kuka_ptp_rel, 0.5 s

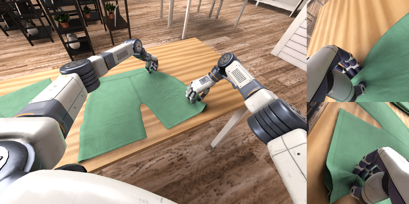R joints 74 -3 -67 22 99 -92 -102, 627 -5 15, 0 1 -100, -55 83 1, 19, tips 16 34 122, 21 66 125, 4 69 124, -12 66 122, -27 69 109. L joints 73 31 -74 39 91 -48 -26, 765 299 15, 1 0 -100, -89 45 -1, 19, tips 16 -34 122, 21 -66 124, 4 -69 124, -13 -68 122, -28 -69 109. Torso joints 635. Base. Head 22 50. Camera 121 28 543, 60 24 -77, 37 -93 0

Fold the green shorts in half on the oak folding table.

R: PTP_REL {A1 0.65, A2 1.15, A3 -6.15, A4 2.63, A5 6.11, A6 1.76, A7 1.42}
R: GRIP(7.5)
R: SET_thumb({thumb_x -0.1, thumb_y 4.5, thumb_z -0.6})
R: SET_index({index_x 0.1, index_y -4.1, index_z -0.5})
R: SET_middle({middle_x 0.0, middle_y -3.8, middle_z 0.0})
R: SET_ring({ring_x 0.0, ring_y -2.8, ring_z 0.0})
R: SET_little({little_x -0.1, little_y -2.8, little_z 0.0})
L: PTP_REL {A1 -0.28, A2 1.52, A3 -0.23, A4 2.48, A5 -0.45, A6 0.13, A7 1.28}
L: GRIP(7.7)
L: SET_thumb({thumb_x 0.0, thumb_y -4.0, thumb_z -1.1})
L: SET_index({index_x 0.0, index_y 3.0, index_z -0.7})
L: SET_middle({middle_x 0.1, middle_y 4.4, middle_z -0.1})
L: SET_ring({ring_x 0.0, ring_y 5.2, ring_z 0.1})
L: SET_little({little_x -0.4, little_y 3.8, little_z 0.0})
